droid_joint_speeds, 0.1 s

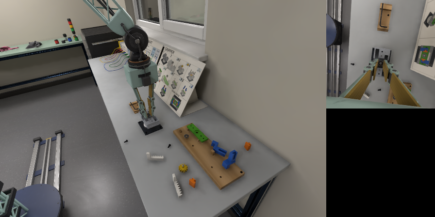R joints 11 55 90 0 35 -101, 877 -166 90, 0 0 -100, 100 1 0, 20. Torso joints 167. Base. Camera 695 -780 557, 32 75 -58, 89 -45 -8

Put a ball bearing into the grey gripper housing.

[0.00, 0.03, 0.00, 0.00, -0.02, 0.00, 0.93, 0.000, 0.000, 0.000, 0.00]
